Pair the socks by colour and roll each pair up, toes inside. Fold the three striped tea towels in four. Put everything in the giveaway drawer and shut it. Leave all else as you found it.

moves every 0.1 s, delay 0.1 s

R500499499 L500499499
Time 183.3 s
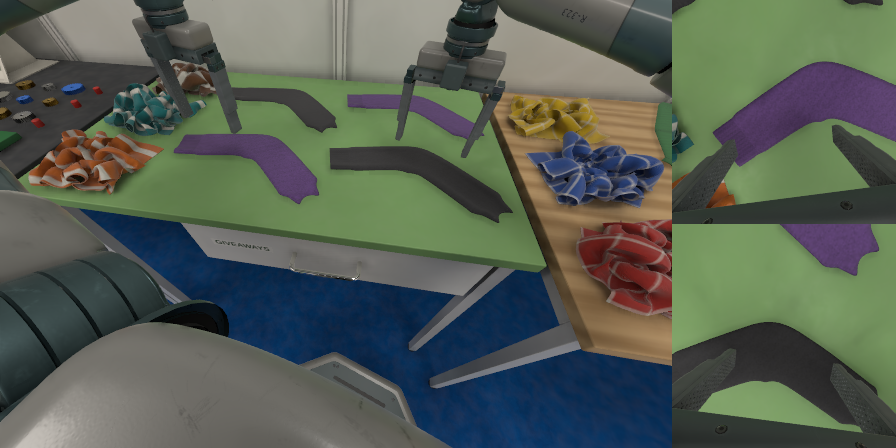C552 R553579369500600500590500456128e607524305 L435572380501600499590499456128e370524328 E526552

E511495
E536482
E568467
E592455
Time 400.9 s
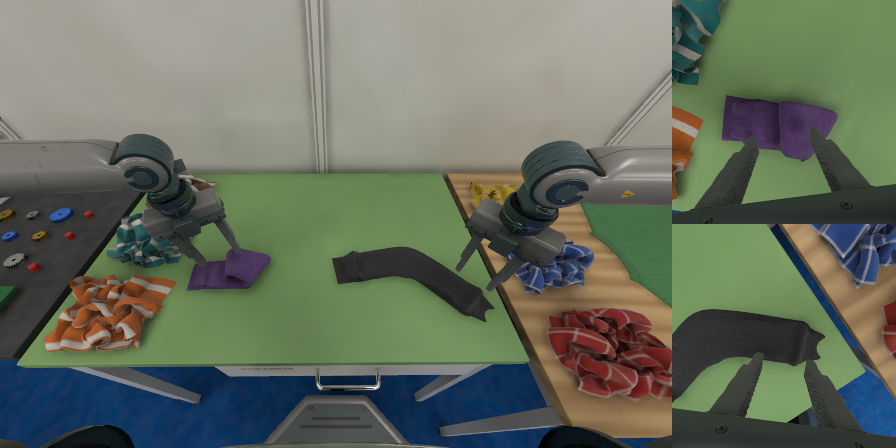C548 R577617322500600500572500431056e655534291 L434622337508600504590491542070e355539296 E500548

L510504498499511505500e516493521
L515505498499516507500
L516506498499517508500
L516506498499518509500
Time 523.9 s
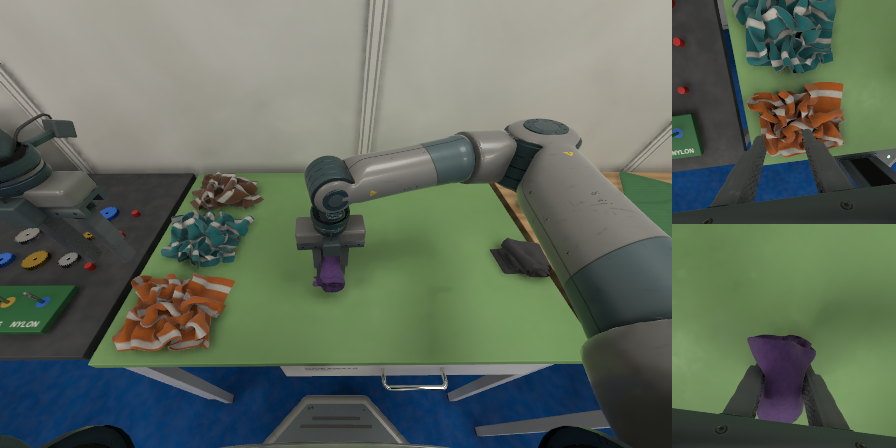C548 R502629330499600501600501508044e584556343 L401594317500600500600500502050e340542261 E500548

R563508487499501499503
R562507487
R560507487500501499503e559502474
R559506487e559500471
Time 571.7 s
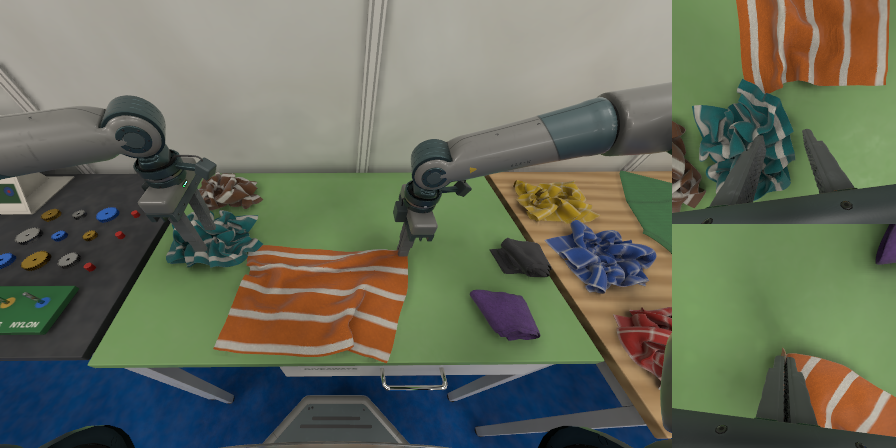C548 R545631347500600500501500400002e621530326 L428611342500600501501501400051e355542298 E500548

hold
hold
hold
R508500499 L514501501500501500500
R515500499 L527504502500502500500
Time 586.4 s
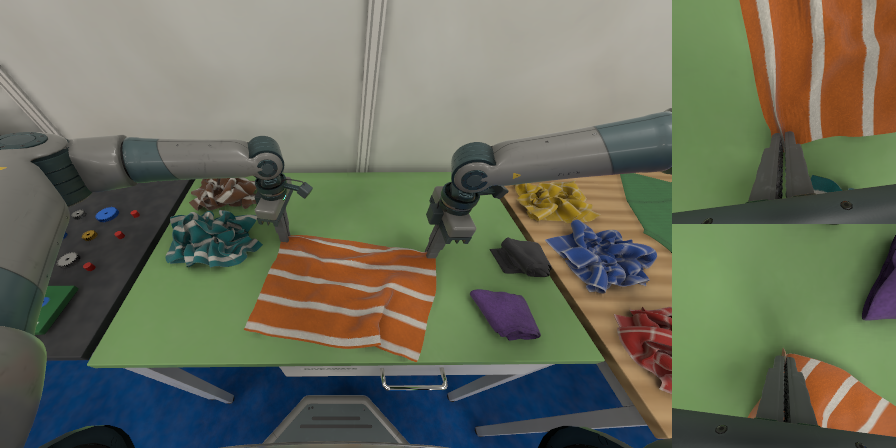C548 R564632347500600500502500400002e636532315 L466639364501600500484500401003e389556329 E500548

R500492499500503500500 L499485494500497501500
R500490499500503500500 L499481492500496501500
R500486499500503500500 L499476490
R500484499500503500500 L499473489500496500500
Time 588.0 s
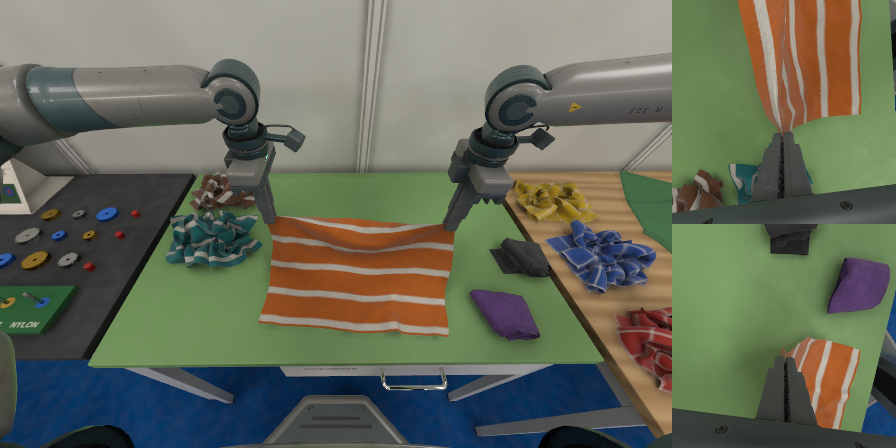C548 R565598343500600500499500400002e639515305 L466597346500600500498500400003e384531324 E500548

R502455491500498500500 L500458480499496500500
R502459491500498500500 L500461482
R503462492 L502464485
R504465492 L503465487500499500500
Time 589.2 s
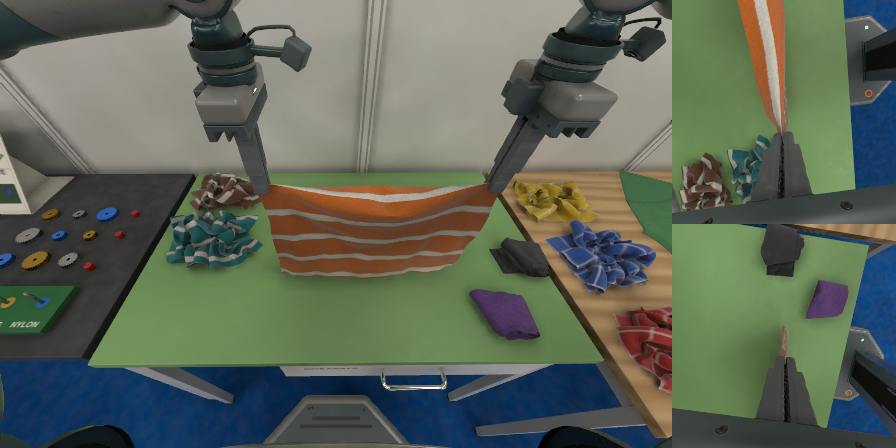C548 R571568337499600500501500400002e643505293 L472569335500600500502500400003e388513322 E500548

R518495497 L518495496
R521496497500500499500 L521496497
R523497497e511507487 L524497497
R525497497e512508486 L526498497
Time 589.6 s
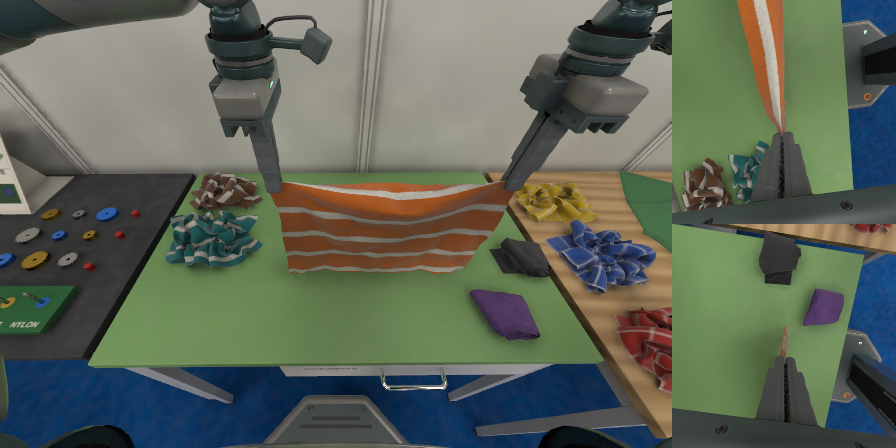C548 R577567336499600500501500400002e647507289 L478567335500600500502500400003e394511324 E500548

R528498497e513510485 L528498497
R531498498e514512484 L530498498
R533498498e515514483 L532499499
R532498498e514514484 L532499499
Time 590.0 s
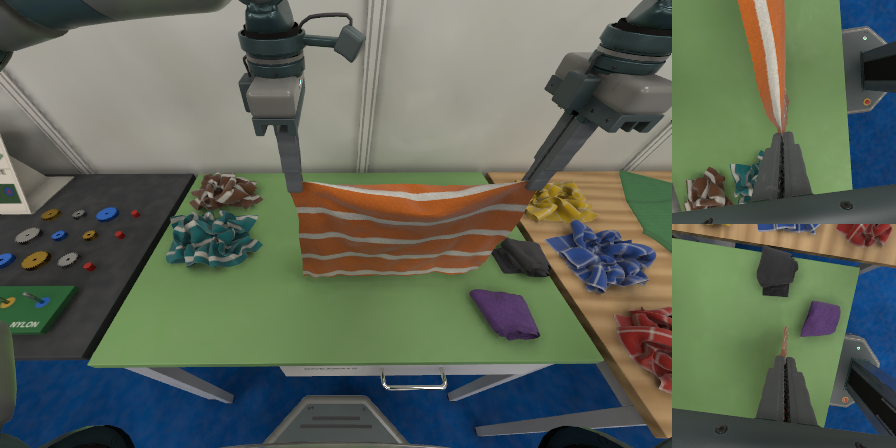C548 R588566336500600500501500400002e652511282 L488567334500600500502500400003e404508328 E500548

R523499498e509510489 L524499499
R513499499
hold
hold
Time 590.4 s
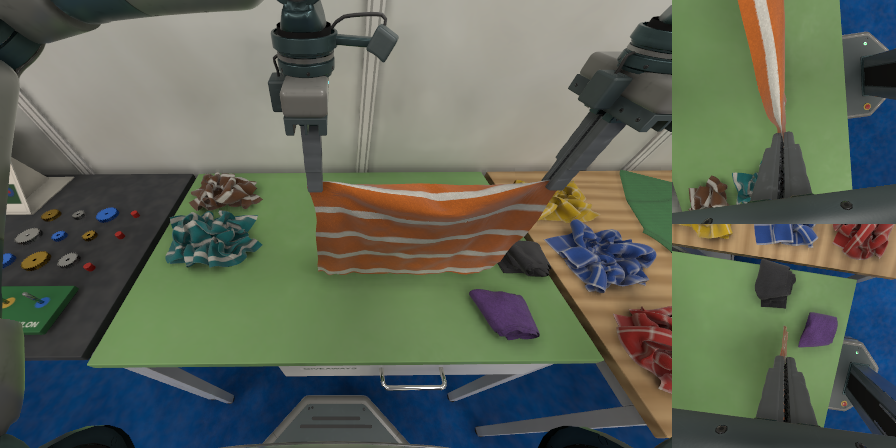C548 R593566336500600500501500400002e654514279 L494566334499600500502500400003e409507330 E500548

hold
hold
hold
hold
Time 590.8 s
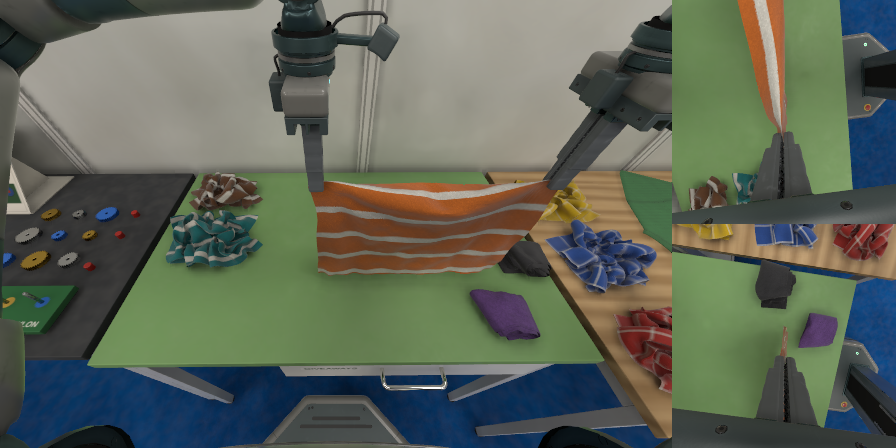C548 R594566336500600500501500400002e655514279 L494566334500600500502500400003e410507330 E500548

hold
hold
hold
hold
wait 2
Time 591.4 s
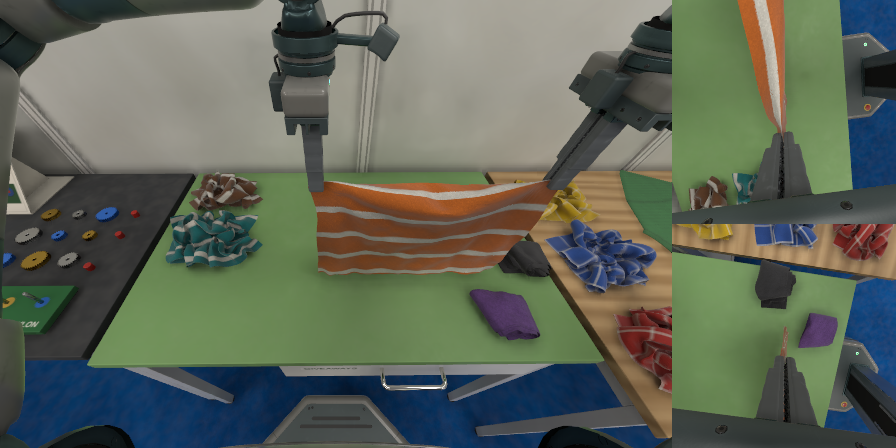C548 R594566336500600500501500400002e655514279 L494566334500600500502500400003e410507330 E500548

hold
R499500492 L499500492
R500501487 L498501486
R500502483 L498502483
R500504484 L498504484
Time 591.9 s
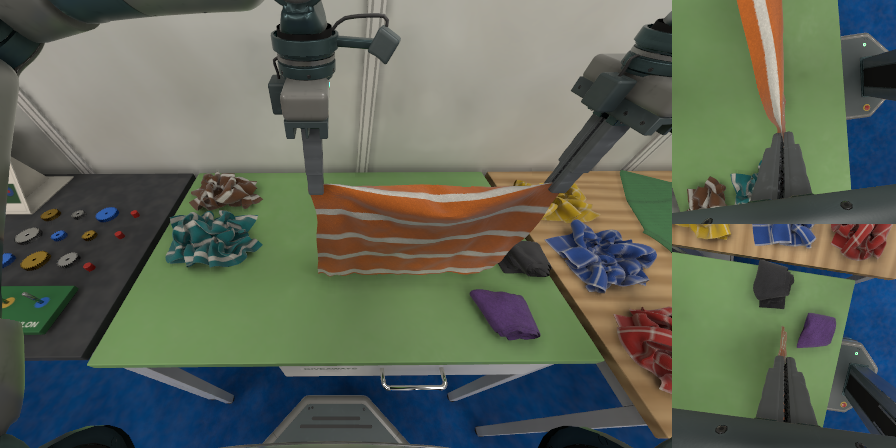C548 R594567333500600500501500400002e656515277 L494567331500600500502500400003e410507329 E500548

R500505487 L498505488
R500507492 L498507492
R499509496 L499509497
R499510500 L499511500
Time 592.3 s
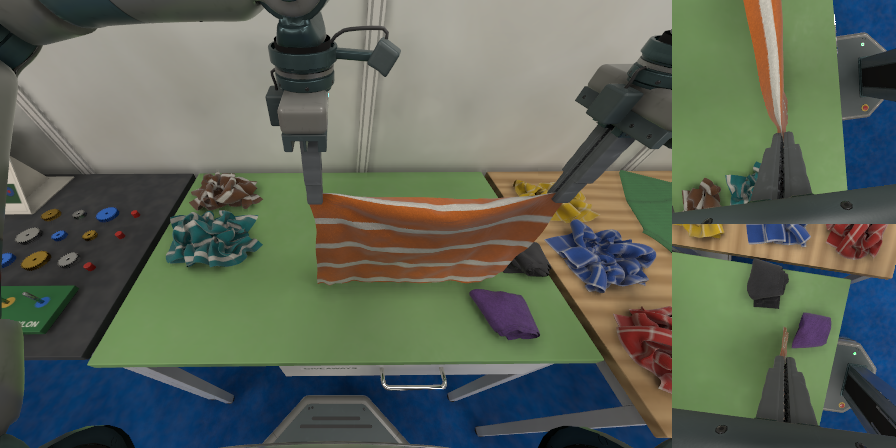C548 R594569331500600500501500400002e657516276 L494569329500600500502500400003e410507330 E500548

R499513504500499500500 L499513504
R499515508 L499515507
R499517511 L499517510e499511505
R499518513 L499519513
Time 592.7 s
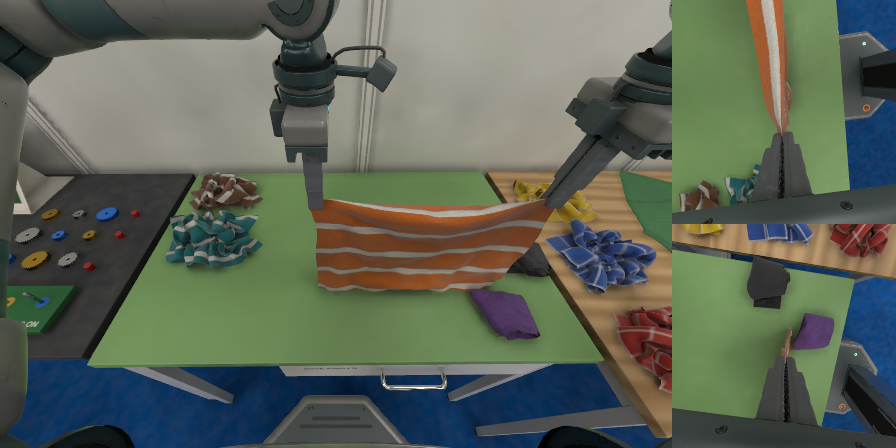C548 R594574333500600500502500400002e657519278 L494574331500600500502500400003e410511331 E500548

R499520515 L499520515
R499521518 L498522518
R499523522e494502515 L499523522
R498524526 L499525526
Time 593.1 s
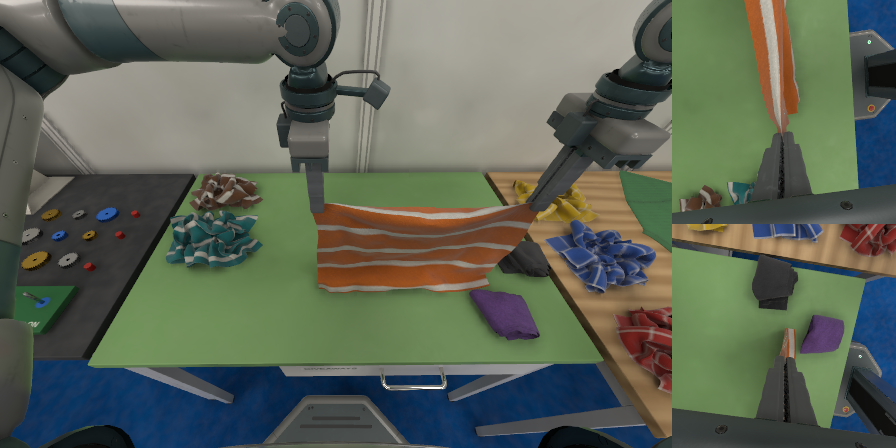C548 R594581339500600499502499400002e656520281 L494581337500600500502500400003e409516333 E500548

R498526529 L499527529
R498527532 L498527532
R499527533 L498528533
R499527533 L498527534
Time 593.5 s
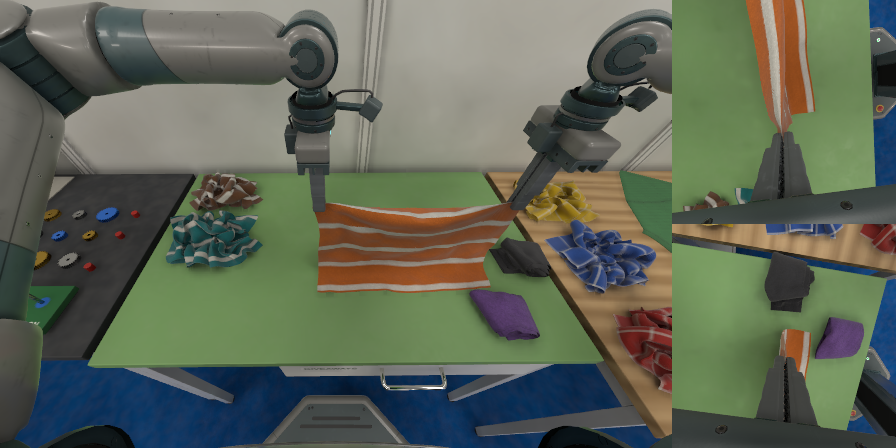C548 R594589347500600499502499400002e654521286 L494589345500600499502499400003e410521335 E500548

R499526533 L499526533e504518506
R499525531 L499525531
R499524530e487505523 L498524529
R499523528e487505522 L499523528
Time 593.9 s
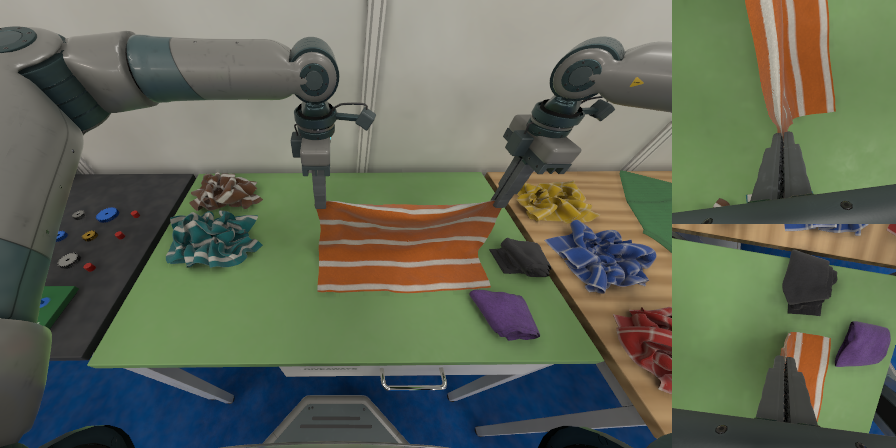C548 R594599359500600499502499400002e649524295 L494598357500600499502499400003e411529337 E500548

R499521526e487505521 L498522527
R498520526 L498521526
R499520525 L498521525
R498520525 L499521524
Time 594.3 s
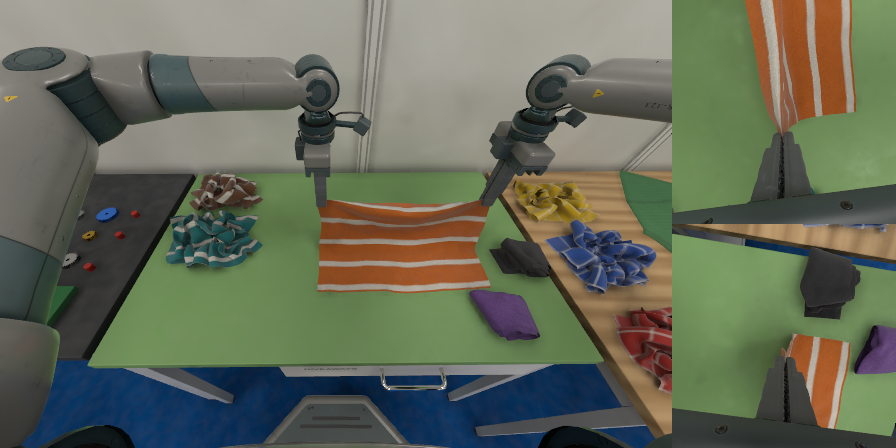C548 R594606368500600499502499400002e645525301 L493606366500600499502499400003e413534339 E500548

R499520524 L499520524
R499519524 L499520524
R499519523 L499518523
R499518522 L499518523
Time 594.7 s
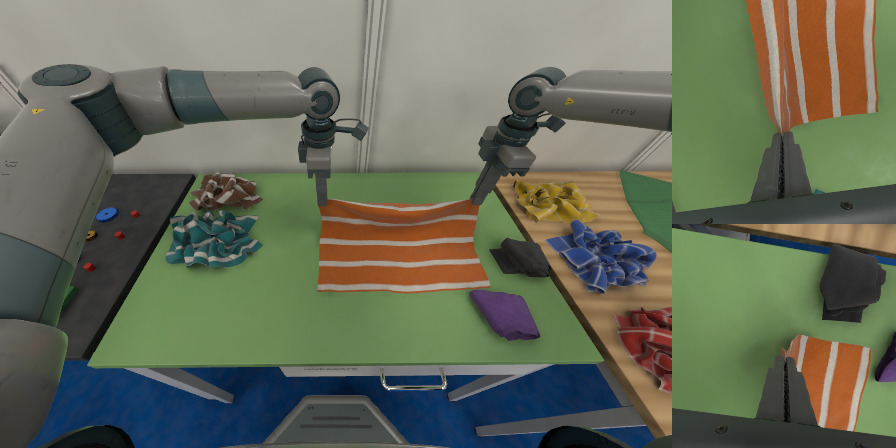C548 R594612375500600499502499400002e642528307 L493612374500600499502499400003e415539340 E500548

R499517522 L499517522
R499516520 L499516520
R499511514 L499511514
hold
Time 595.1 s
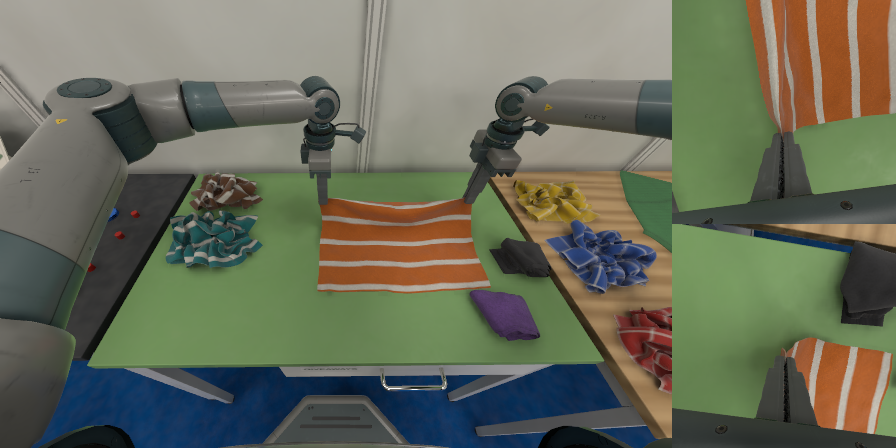C548 R594618382500600499502499400002e638531312 L493618380500600499502499400003e418543341 E500548

hold
R499498500
hold
hold
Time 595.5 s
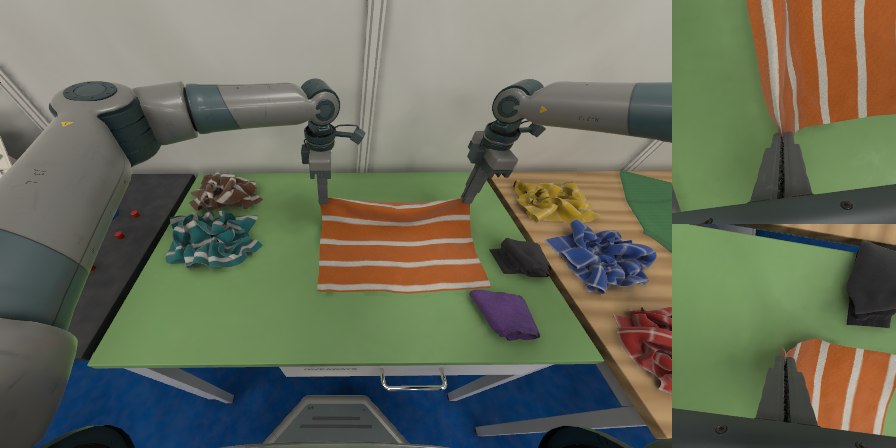C548 R594618383500600500502500400002e638532312 L493618381500600500502500400003e418543341 E500548

L499500500
hold
R498498499
hold
hold
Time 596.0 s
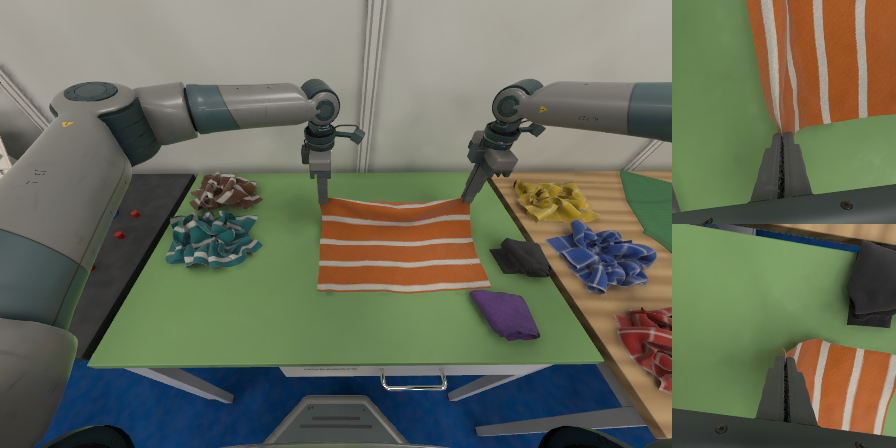C548 R593618383500600500502500400002e638532312 L493618381500600500502500400003e418543341 E500548

R498501504 L499501504
R498503510e490502510 L498503510
R499505515e487503513 L498505515
R499506517e486504514 L498506517
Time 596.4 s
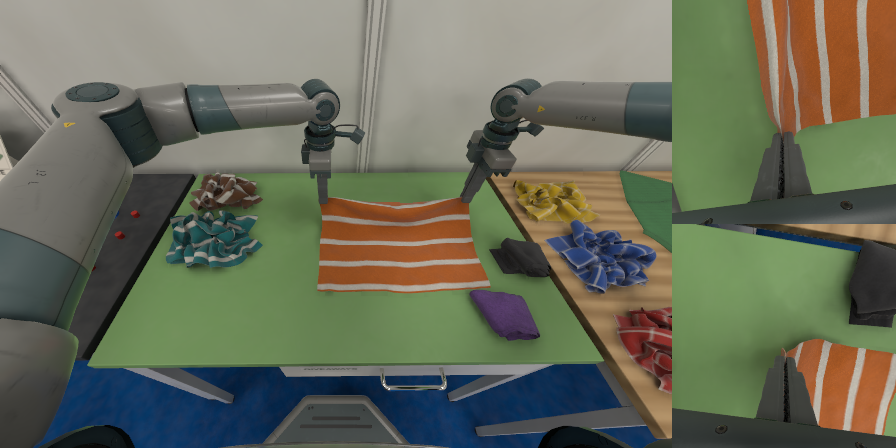C548 R593619385500600500502500400002e636532314 L493619383500600500502500400003e419544341 E500548

R499506517 L498506517
R499505516 L498506516
R500503511501501500500 L498504511
R499501506
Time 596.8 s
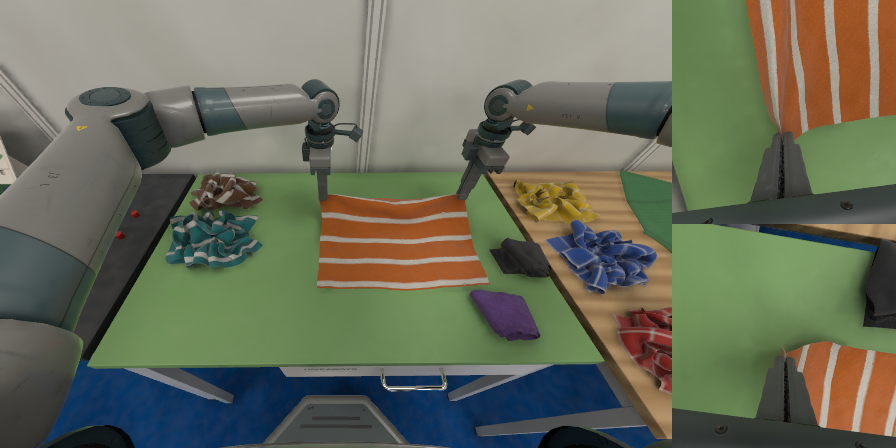C548 R593621390500600499502499400002e632533318 L493621389500600500502500400003e422546342 E500548

hold
hold
hold
hold
hold
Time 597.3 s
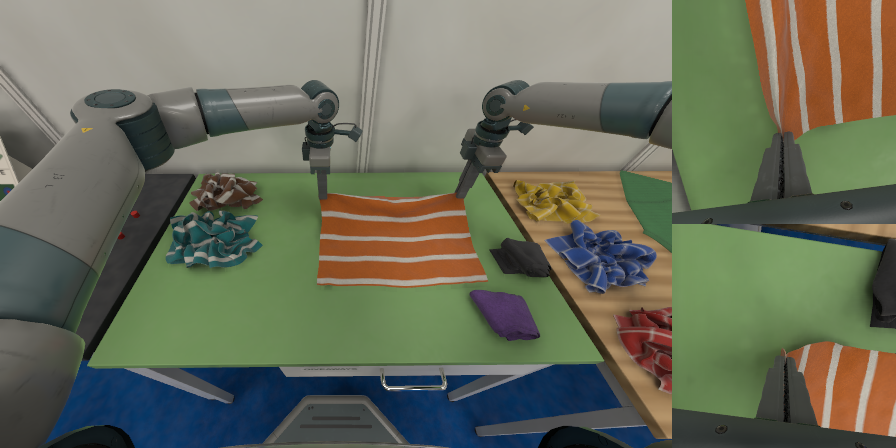C548 R593622392500600500501500400002e632533318 L493622390500600500502500400003e422546342 E500548

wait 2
L499500499e504498501
R500499499 Le504496501
Re496496505 Le504495501
Re496494505 Le503495501
Re495492506 Le503494502
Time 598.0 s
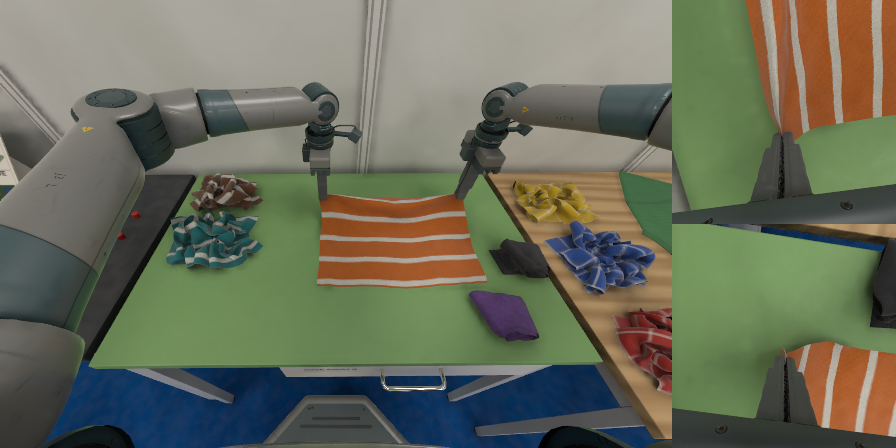C548 R593624392500600500501500400002e632534318 L493624390500600500502500400003e422546342 E500548

R499499499e495492507 Le503493502
Re495490507 Le504493501
Re495490507 Le505492501
Re495490507 Le505492501
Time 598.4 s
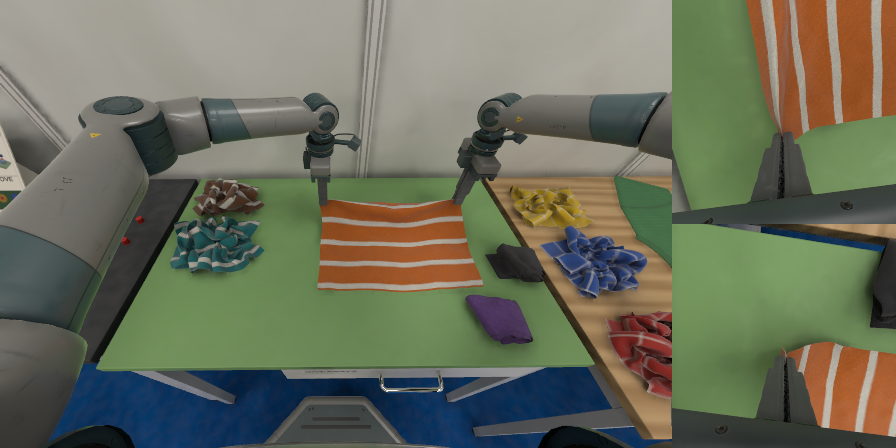C548 R593630392500600500501500400002e631537319 L493630390500600500502500400003e423549342 E500548

Re495489507 Le505491501
Re494488507 Le505490500
Re494489507 Le506490500
Re494490506 Le505492500
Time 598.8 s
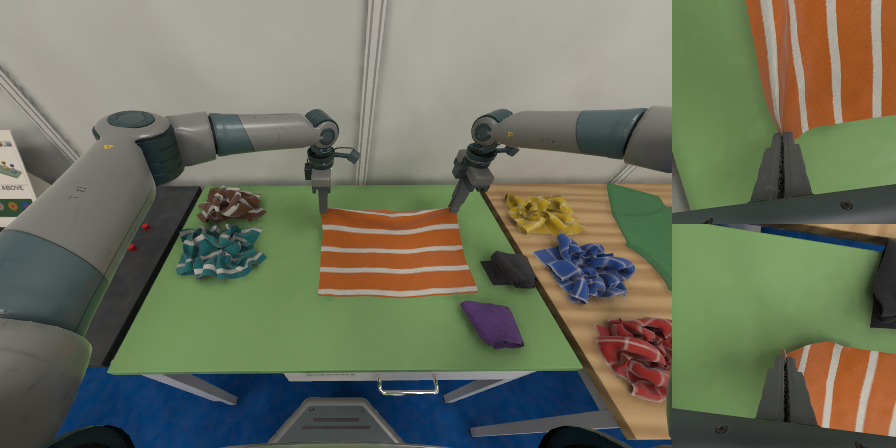C548 R593639392500600500501500400002e630541320 L493639390500600500502500400003e424554342 E500548

R499498499e494492506 L499499498e505494500
Re495495505 Le504495500
hold
L499498499
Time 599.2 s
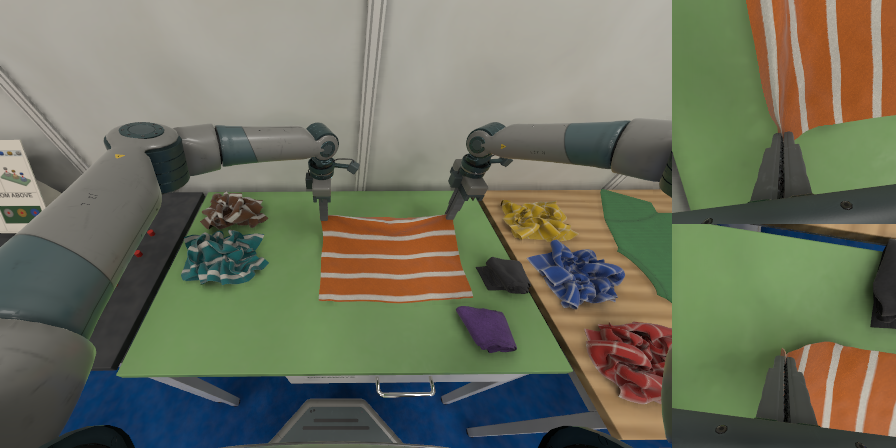C548 R593646392500600500501500400002e630545321 L493646390500600500502500400003e424559342 E500548

R499498498
hold
hold
hold
hold
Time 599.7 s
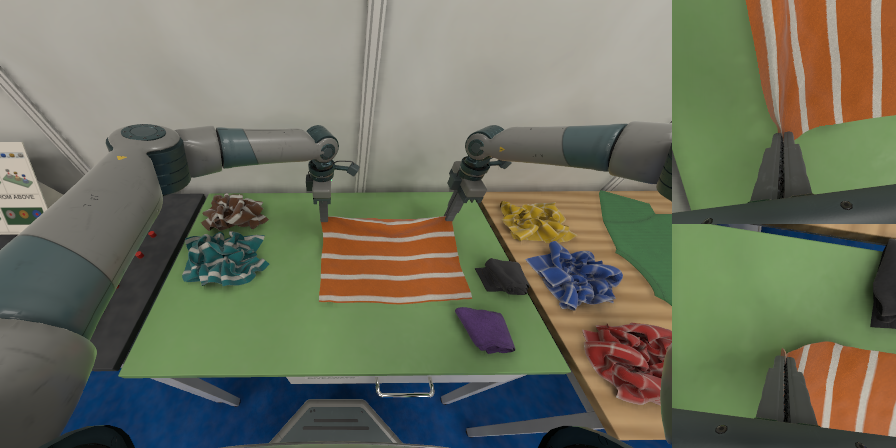C548 R593646391500600500501500400002e630546321 L493646390500600500502500400003e424559342 E500548

Re499509502
Re502518500
Re503526498
Re503531496
Re503533496
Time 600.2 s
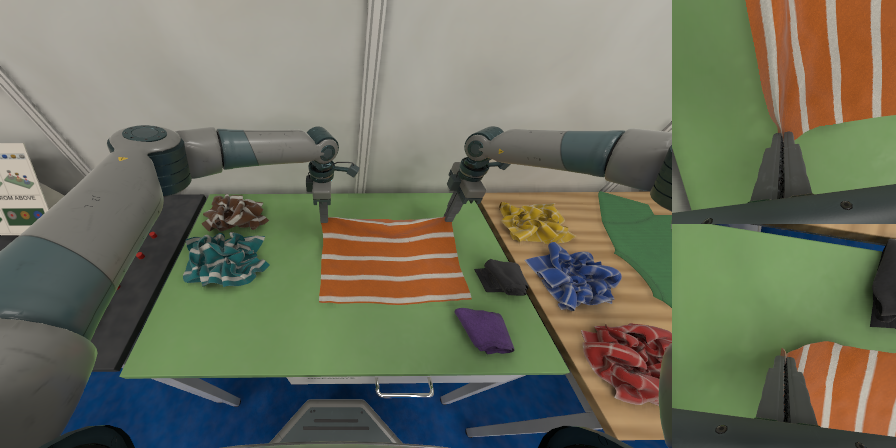C548 R593647391500600500501500400002e631550320 L493647390500600500502500400003e424559342 E500548

Re503537495
Re505549493 L499499499
Re504554492
R502499499500500500500e500546494
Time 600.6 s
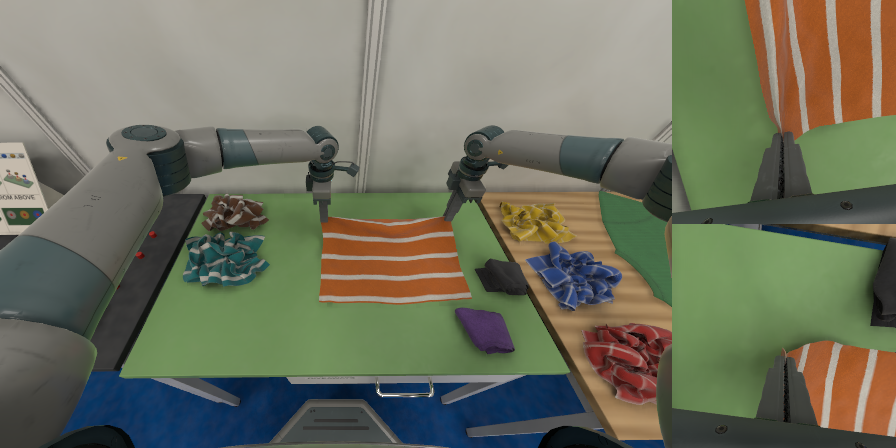C548 R593647392500600500502500400002e633560318 L493647390500600500502500400003e424559342 E500548

Re497537496
Re495534497
Re493533498
Re492532498
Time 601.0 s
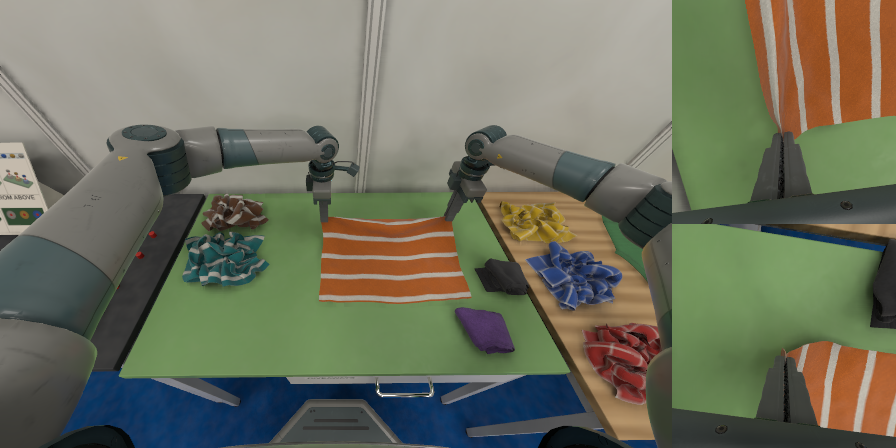C548 R593646392499600500502500400002e633571316 L493647390500600500502500400003e424559342 E500548

Re490532499
Re489531499
Re487532499
Re486532499
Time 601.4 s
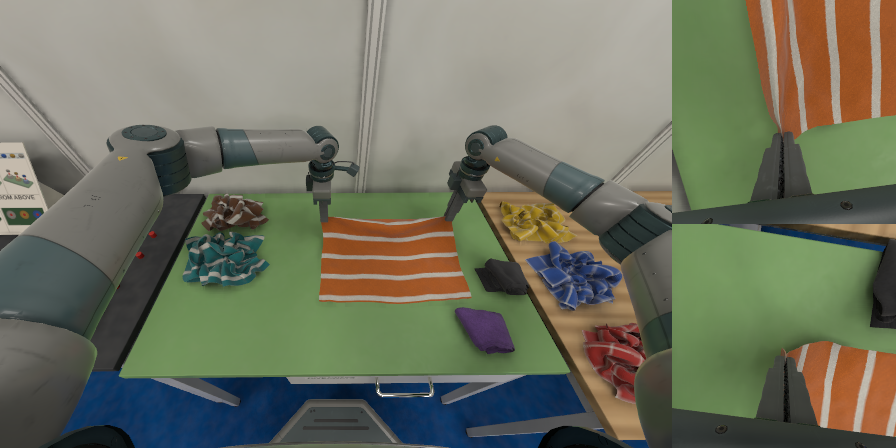C548 R593647392499600500502500400002e631581315 L493647390500600500502500400003e424559342 E500548

Re484532499
Re482531500
Re481530500
R500496496501500499500 L499497496501500500500
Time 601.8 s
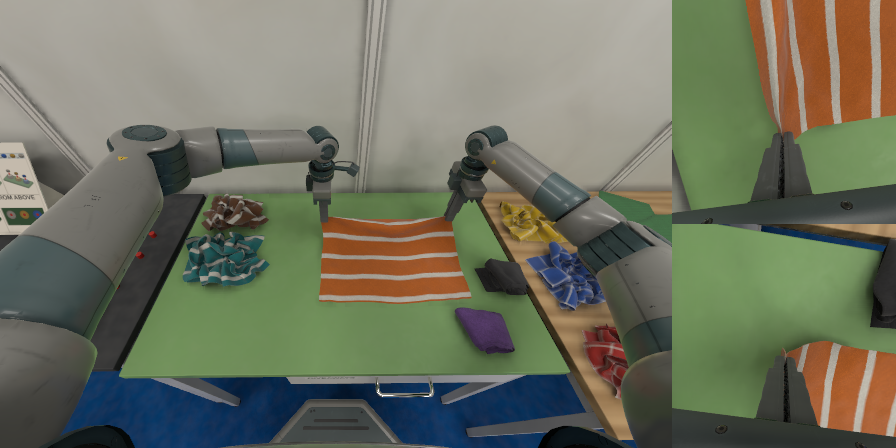C548 R593647392499600500502500400002e626591314 L493647390500600500502500400003e424559342 E500548

R500492490503500499500 L499492489504500500500
R500487485506500499500 L499487483506500500500
R500485480507500500500 L500485478507500500500
R500486478508500500500 L500486475507500499500
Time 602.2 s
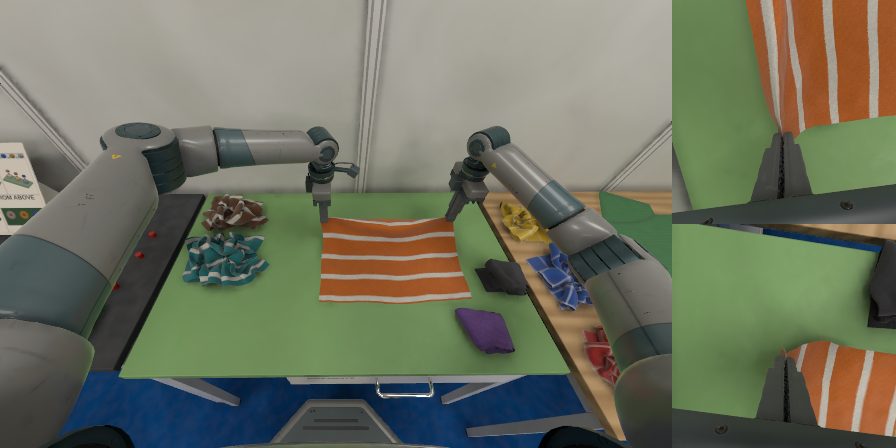C548 R593645389500600504502504400002e629595309 L493645387500600504502504400003e420557341 E500548

R500488477507500501500 L500488475507500499500
R500491476507499500500 L500491474507500499500
R500493475507499500500 L499494474507500500500
R499496474508500500500 L500496472508500500500
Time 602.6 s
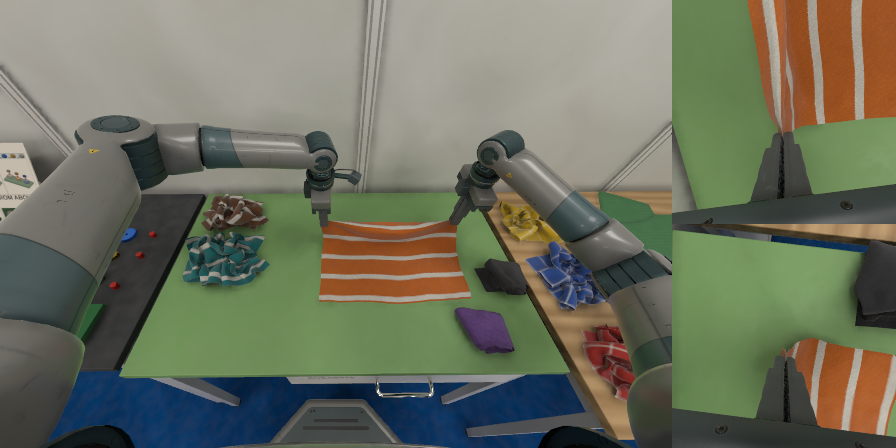C548 R594641383500599511502511401002e635595304 L493641380500599512502512401003e416555341 E500548

R500498473510500500500e521508467 L499498472510500500500e492494498
R500501471512500500500 L500500470512500500500
R500503470513500501500 L500503469514500500500
R500505468514500501500 L500506468514500500500
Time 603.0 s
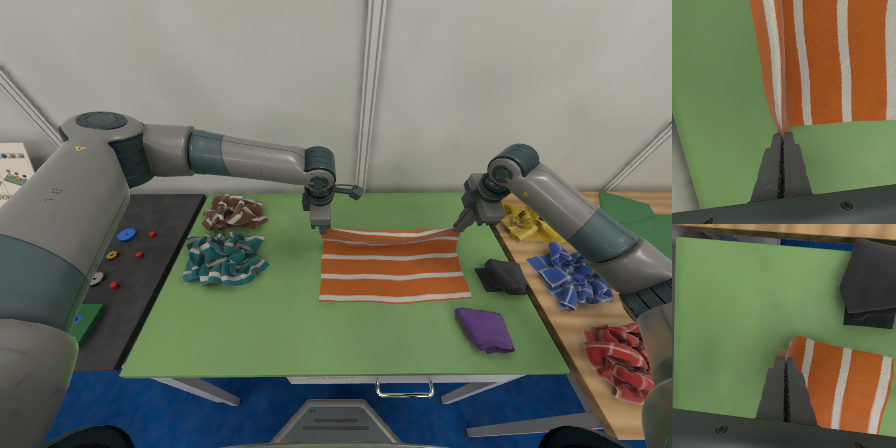C548 R594641374500597524502524403002e644597290 L493641371500597524502524403003e412553340 E500548

R500507468514500501500 L500508467514500500500
R499508468514500500500 L501509468514500500500
R499509470514500500500 L501509470514500500500
R499509471514499500500 L501509472513500500500
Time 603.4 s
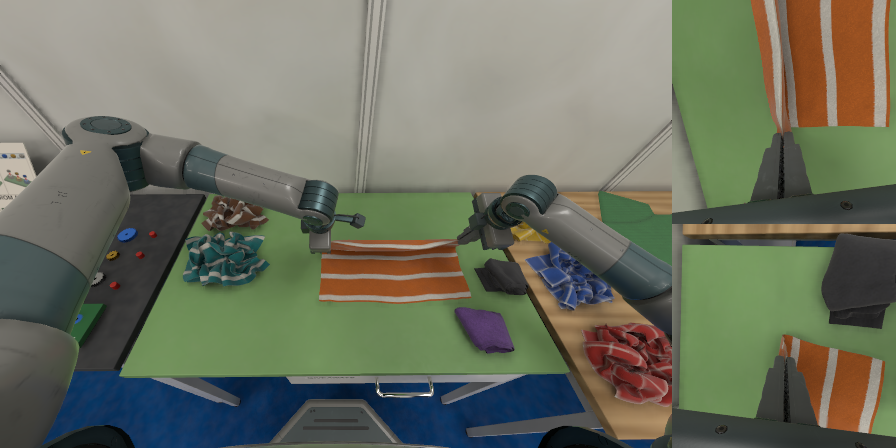C548 R594644364500592539501539408002e652597275 L493644361499592539502539408003e413557340 E500548

R499510473513499500500 L500510474512500500500
R499511475512499500500e512501461 L500511475512500500500
R499513477511500500500e509503463 L500514476512500500500
R499515478511500501500 L500515478511500500500
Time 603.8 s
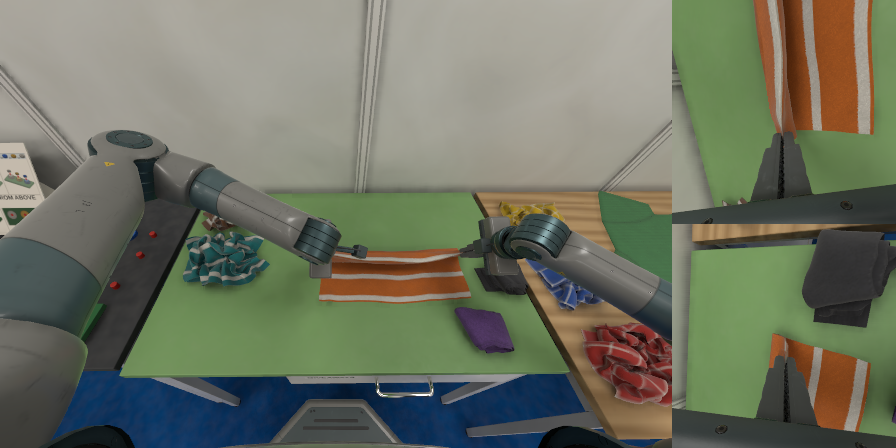C548 R594647356499586551502551414002e657596262 L493647353499586551501551414003e418564341 E500548

R500515479511500500500 L500516479511500500500
R500516481511500500500 L500515481511500499500e519526499
R499515483511500500500 L500515483511500499500
R496514487510499500500e497515470 L500514485510500500500
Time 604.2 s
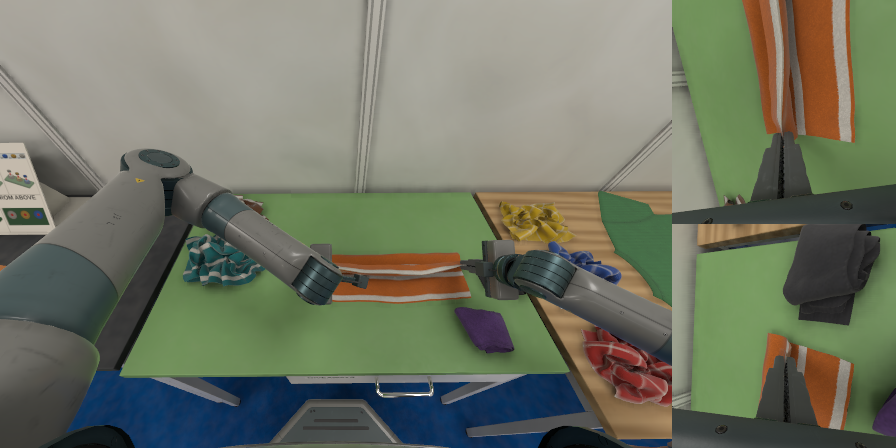C548 R595652351499580560502560420002e659596254 L494652348499580560501560420003e422570341 E500548

R495512489508499500500e483538461 L500514488508500500500
R497512490506500500500e470557451 L500513489506500500500
R500512490505501500500e459565446 L499512490504500500500
R503512490e453564447 L499512491503500500500
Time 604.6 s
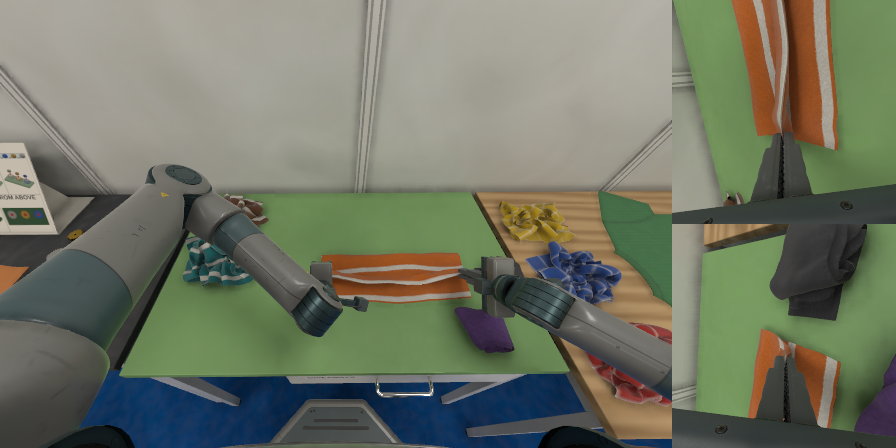C548 R593657347498574567502567426002e652609238 L494657343499573568501568427003e428579340 E500548

R503512492504501499500e450559453 L499511493503500500500
R503510493e456547463 L499510495503500500500
Re470530477
hold
